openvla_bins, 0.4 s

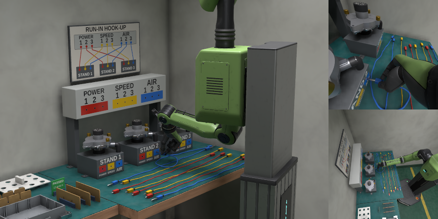R 3 192 2351, -41 86 32, 74 11 66, 1, tips 16 35 124, 17 57 125, 6 45 63, -10 44 55. Base. Camera 733, -1 -98 -21

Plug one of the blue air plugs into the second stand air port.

127 128 129 127 128 128 1 128 128 128 128 128 128 128 128 128 128 128 128 128 128 128
